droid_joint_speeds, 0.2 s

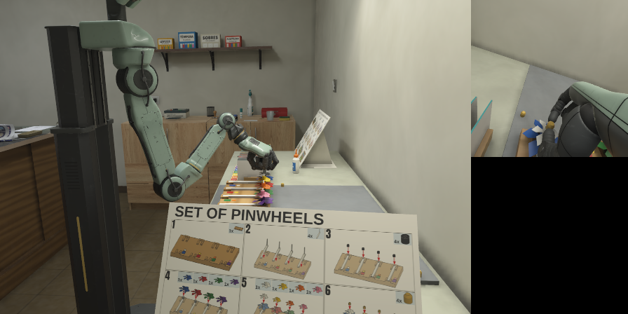R joints -37 8 129 -29 -101 48, 518 224 92, 15 17 -97, 92 -38 7, 5, tips 23 39 127, 25 72 129, 8 54 76, -14 51 67. Torso joints 566. Base. Camera 476 -1281 498, -5 97 -22, 100 5 -2

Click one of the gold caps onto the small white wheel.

[0.00, 0.05, 0.05, -0.01, -0.09, -0.05, 0.91, 0.002, -0.006, 0.000, -0.003, 0.010, 0.002, 0.000, 0.001, 0.009, 0.000, -0.005, 0.013, 0.001, 0.000, 0.000, 0.00]
